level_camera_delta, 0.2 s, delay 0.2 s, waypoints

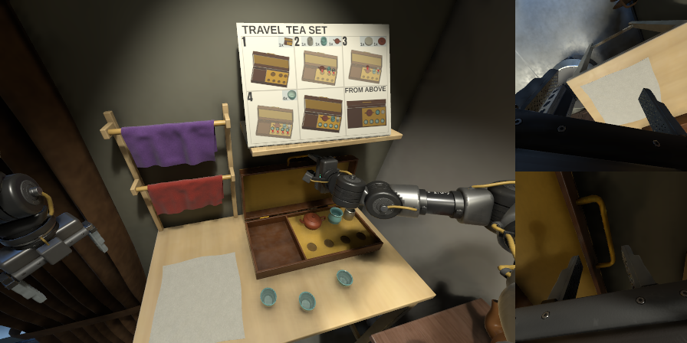R 198 387 589, -23 20 95, -5 -98 20, 54. L -405 420 219, -1 100 0, 45 0 89, 110. Base. Head -14 35. Camera 681, 0 58 81, 100 0 0

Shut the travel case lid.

R497492531501500500494 L500500500 B500500500 E503499
